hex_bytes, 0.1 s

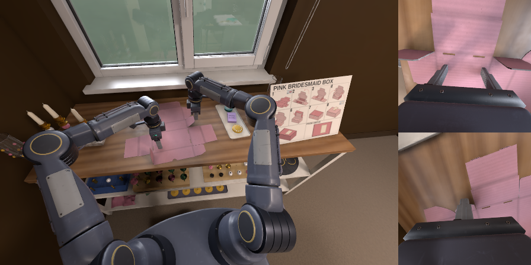R -17 575 590, 1 100 1, 1 1 -100, 0. L -206 610 460, 0 100 0, -23 0 97, 80. Base. Head -14 50. Camera 624, 0 77 64, 100 0 0

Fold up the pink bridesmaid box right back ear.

74981C7DC8097FD799FFF800800800800800800457800800800800800
